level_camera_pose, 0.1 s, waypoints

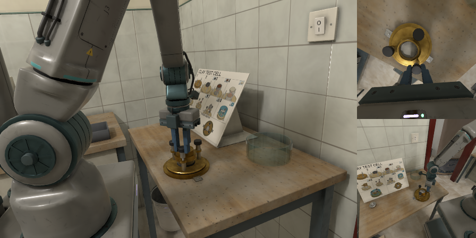R -15 282 616, 0 100 -1, 86 0 -51, 24. Base. Camera 372, -3 30 96, 100 9 0
R496570404500600499586500449024 B500500500

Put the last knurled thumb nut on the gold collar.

R496573404499600499579500439016 B501500500
